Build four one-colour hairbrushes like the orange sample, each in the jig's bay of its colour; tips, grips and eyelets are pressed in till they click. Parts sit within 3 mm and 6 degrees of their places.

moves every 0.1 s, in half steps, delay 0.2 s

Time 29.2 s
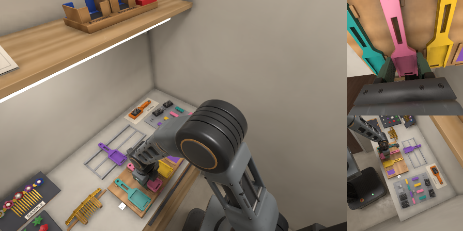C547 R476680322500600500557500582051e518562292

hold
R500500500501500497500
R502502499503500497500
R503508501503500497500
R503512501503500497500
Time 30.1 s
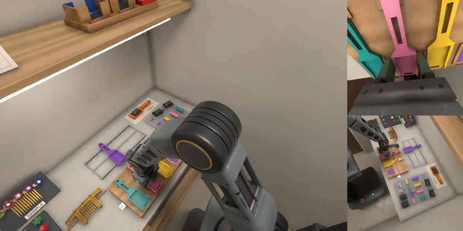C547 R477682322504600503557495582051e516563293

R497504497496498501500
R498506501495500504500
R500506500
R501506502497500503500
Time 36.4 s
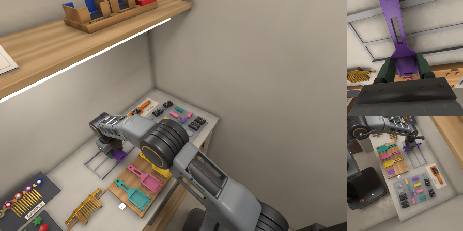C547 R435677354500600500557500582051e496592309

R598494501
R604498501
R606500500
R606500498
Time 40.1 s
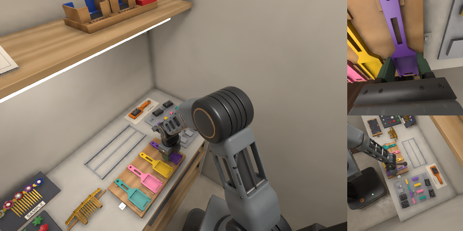C547 R498684354500600500558500582051e526567310

R500502500500500500509
hold
hold
hold
hold
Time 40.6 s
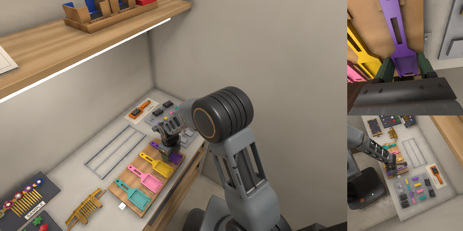C547 R498684354500600500558500582061e526567310

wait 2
R500490500
R501480504500500500488
R509464514
R518454527
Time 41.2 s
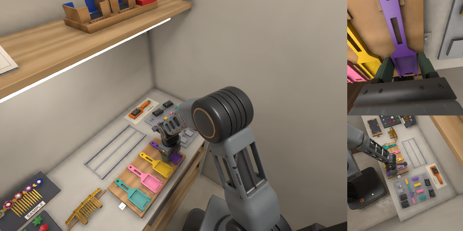C547 R498683354500600500558500582060e526566310

R533462545500502500500
R546482562
R553494577500502500500
R556498580500502500500
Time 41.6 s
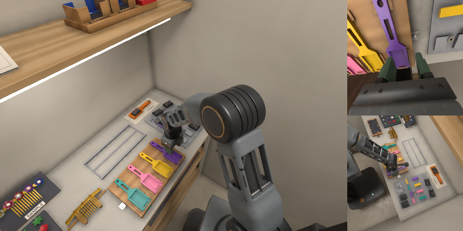C547 R502675359500600500558500581048e531564308

R559500581500504500500
R558502583
R558500583502502499500
R556500580502502499500
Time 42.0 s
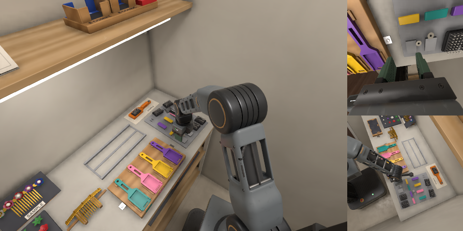C547 R514674376500600499560501580048e536568316

R551506571502504499500
R544512563
R531520544
R517522524
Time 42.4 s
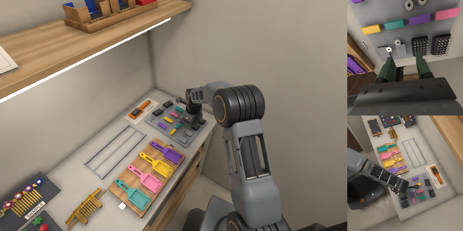C547 R526675393500600500561500579048e541576326

R505518509
R501510504
hold
R500502500
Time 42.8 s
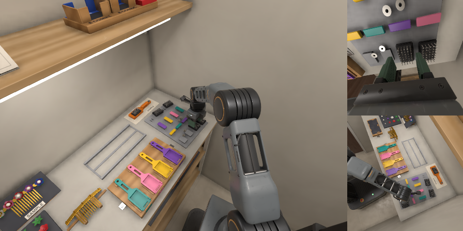C547 R530679400500600500562500579048e542581330

hold
hold
R500502500
R500504500
R500512500
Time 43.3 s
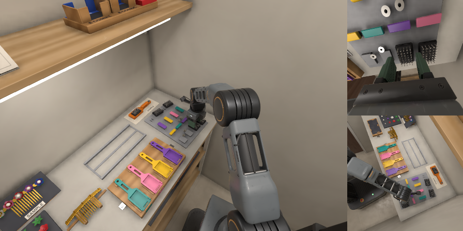C547 R531680400500600500562500579048e542582331

R498518501
R499522503
R501520502
R501514502
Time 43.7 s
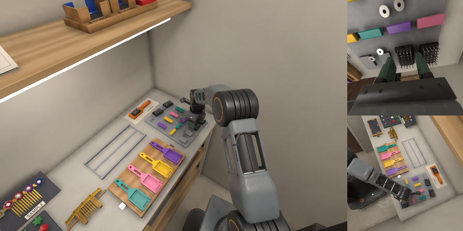C547 R530683400500600500562500579048e542583331

R500508500
hold
hold
R500500500500500500460
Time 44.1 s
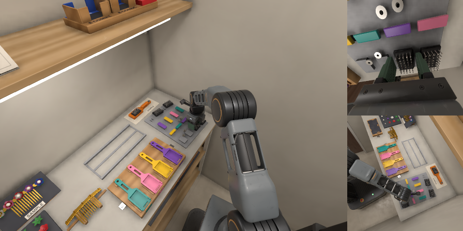C547 R530686400500600500562500579048e542585333

R500500500500500500460
R500500500500500500460
hold
R500500500500500500460
R500500500500500500464
hold
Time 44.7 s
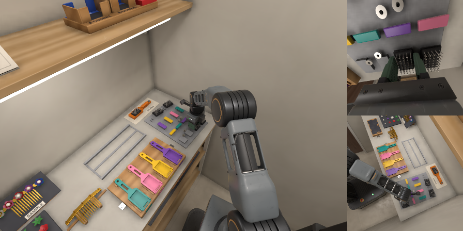C547 R530686400500600500562500579035e542585333

hold
hold
hold
hold
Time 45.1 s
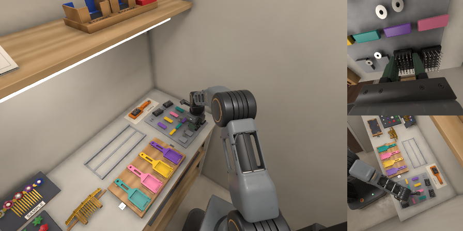C547 R530686400500600500562500579035e542585333

R500490500
R499476498
R497456491
R493442481
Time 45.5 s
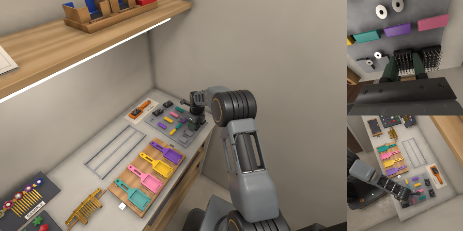C547 R530685400500600500562500579035e542584332

R484452457
R476472434497498499500
R468488416
R464496407500498500500
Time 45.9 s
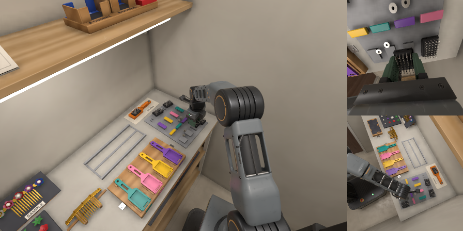C547 R529675395500600501562500579035e542576326

R462500401
R462500401498498501500
R462500401498496501500
R465500402
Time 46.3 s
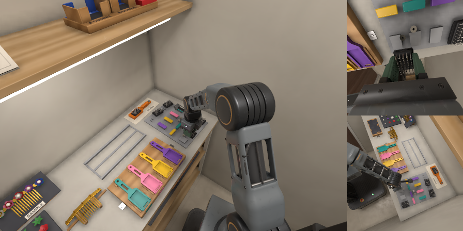C547 R521673376500600501561499580035e539566315

R464500400
R463500403498498501500
R463500403
R464500405500498500500
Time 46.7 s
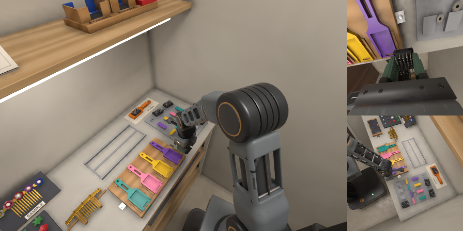C547 R514673354500600500559499581035e537559303

R466504412500496500500
R471508425
R480514450
R489520474
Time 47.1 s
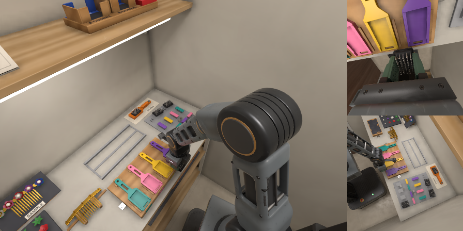C547 R506673334501600501557499582035e535555293

R495522491
R497520499
R500514500
R500506500
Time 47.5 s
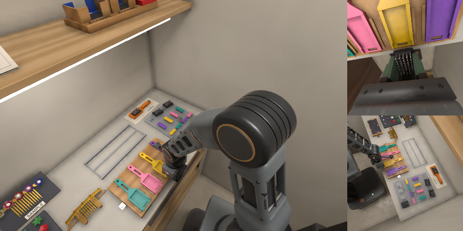C547 R503677326500600500557500582035e532555292

R500502500
hold
hold
hold
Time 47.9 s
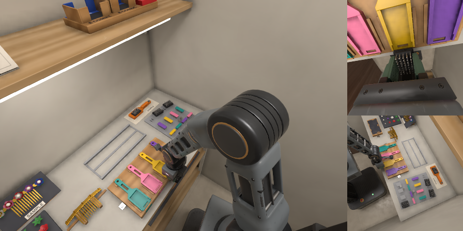C547 R503679326500600500557500582035e531556293

R502500499
R502500499497500499500
R502502499497500497500
R502506499496500495500
R501512497
R501514497
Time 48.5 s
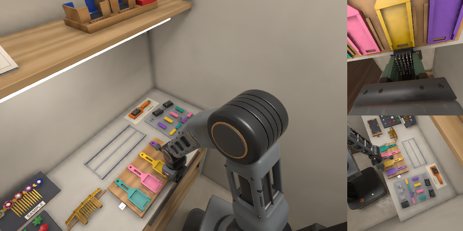C547 R504679326501600499557500582035e531556294

R500510500
R499506503
R493502505
R490502508
